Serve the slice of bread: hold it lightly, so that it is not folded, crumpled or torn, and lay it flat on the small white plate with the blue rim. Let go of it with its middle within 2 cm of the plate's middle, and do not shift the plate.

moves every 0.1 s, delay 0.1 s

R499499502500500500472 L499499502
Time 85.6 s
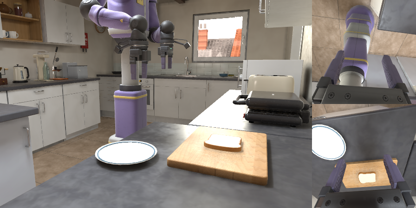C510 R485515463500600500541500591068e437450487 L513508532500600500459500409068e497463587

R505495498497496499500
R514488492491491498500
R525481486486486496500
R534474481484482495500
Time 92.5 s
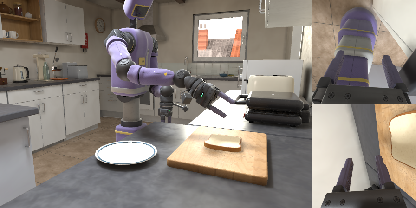C510 R557536425573547450461588526040e472507473 L513582532500600500459500409068e497536587

R499518502e502519499 L499519502e502520498
R499515502e502518498 L500516501e502520498
R498512502e501517498 L500513501e502520498
R498509502e502513499 L499509501e502514498
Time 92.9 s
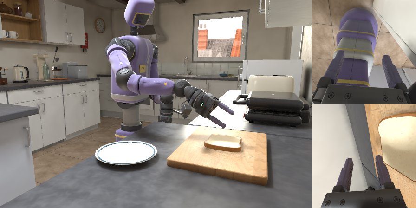C510 R557545425573547450461588526040e471516473 L513591532500600500459500409068e497545587

R499505502e503507500 L499505501e501507498
hold
hold
R499499503
hold
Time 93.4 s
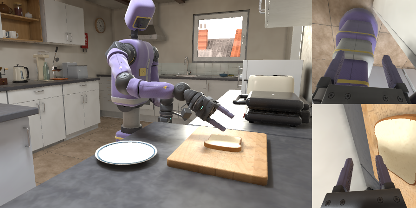C510 R557547425573547450461588526040e471519472 L513593532500600500459500409068e498549587

hold
R500512500
R500522498
R500518499
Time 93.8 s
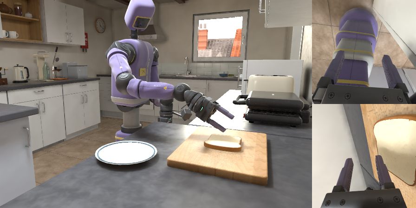C510 R557549425573547450461588526040e472520473 L512593532500600500459500409068e498549587

R499509502
R495503505
R490501509
R486499513
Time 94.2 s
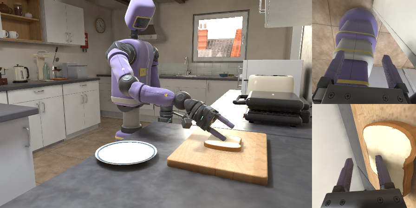C510 R557555425573547450462589526040e473522474 L513593532500600500459500409068e498549587

R483499516500500499500
R480499519
R478499520499500499500 L500500502
R477499521499500498500
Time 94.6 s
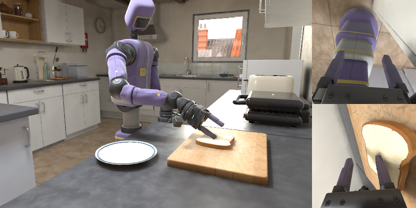C510 R550555431573546450462589526040e463525474 L513593532500600500459500409068e498549587

R477499521499500498500
R479499519499500499500
R482499517499500499500
R486499513
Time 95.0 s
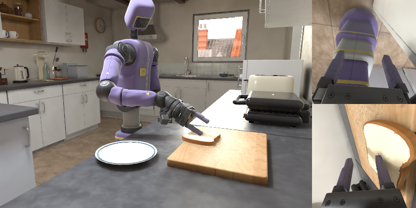C510 R540554439574543449464590525040e450527475 L513593533500600500459500409068e498549587

R490499509
R495496505
R496493504
R488493509
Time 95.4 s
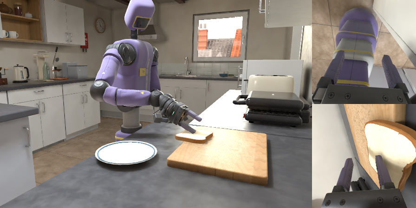C510 R536554443574543449465590524040e446527476 L513593533500600500459500409068e498549587

R478495515501500501500
R471499519
R470502519
R481502512
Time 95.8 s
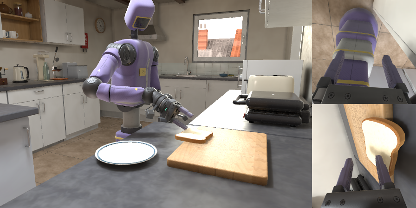C510 R528552448574544449464590525040e437524476 L513593532500600500459500409068e498549587

R494501505
hold
hold
hold
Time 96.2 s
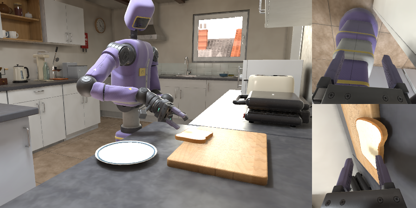C510 R523553451574544449464590525040e433523477 L513593532500600500459500409068e498549587

hold
R499499500
hold
hold
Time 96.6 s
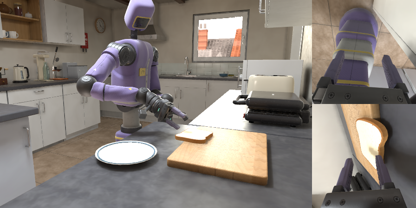C510 R523553450574544449464590525040e433523477 L513593533500600500459500409068e498549587

R499499501
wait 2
R499509502498500498500
R500518503496500495500
R500519502495500493500
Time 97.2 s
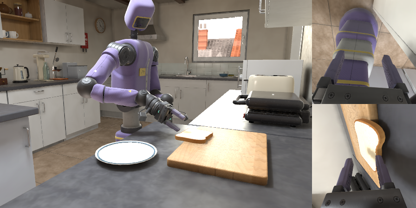C510 R523556450575541448466591524040e433524478 L513593532500600500459500409068e498549587

R501515501495500493500
R504508499495500493500
R507502497495500492500
R508499495495500493500
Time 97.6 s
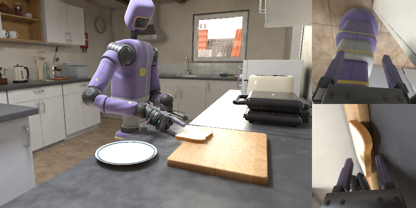C510 R525561450579529446476596517040e434535488 L513593533500600500459500409068e498549587

R508499494496500495500
R508499496498500497500
R506498498
R502498499
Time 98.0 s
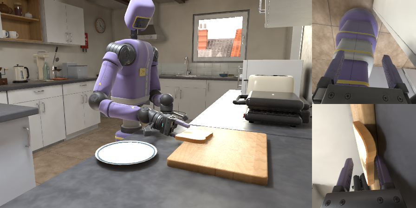C510 R529562447581521445483598512040e438540493 L513593532500600500459500409068e498549587

hold
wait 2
R500499502500500500470
R500498501
hold
